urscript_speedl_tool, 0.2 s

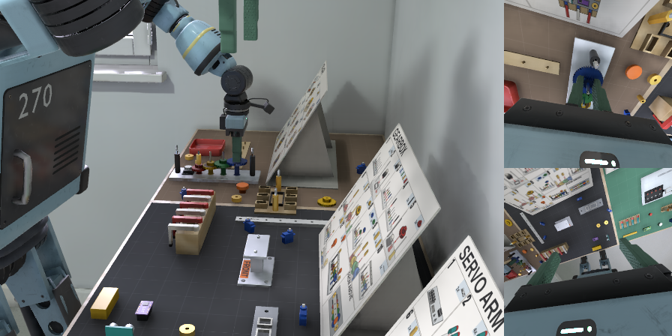R -16 121 857, 0 100 0, -24 0 -97, 110. L -39 534 1528, -1 100 0, -10 0 -100, 18. Base. Camera 600, 0 35 94, 100 0 0

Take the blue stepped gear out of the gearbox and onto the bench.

speedl(in_tool([0.000, 0.000, 0.000, 0.00, 0.00, 0.00]), a=5) # right
rq_move(0) # right
speedl(in_tool([0.000, 0.000, -0.014, 0.00, 0.00, 0.00]), a=5) # left
rq_move(235) # left
set_base([0.000, 0.000, 0.00])
